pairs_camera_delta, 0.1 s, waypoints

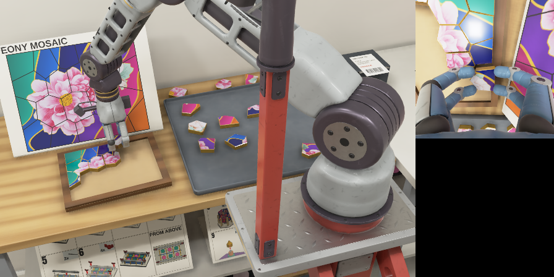R -247 8 1380, 4 77 63, -32 -59 74, 30, tips 19 -23 130, 18 23 130, -18 23 131, -18 -23 131. Base. Camera 903, -4 -78 -63

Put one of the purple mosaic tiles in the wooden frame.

position x=+1 y=+3 z=+1 rotation rx=+0.5 ry=+0.5 rz=+0.2 grip=-14 thumb thumb_x=+0 thumb_y=+2 thumb_z=+0 index index_x=+0 index_y=-5 index_z=-2 middle middle_x=+0 middle_y=-6 middle_z=-2 ring ring_x=+0 ring_y=+7 ring_z=-3 | base forward=+0 left=+0 turn_left=+0.0
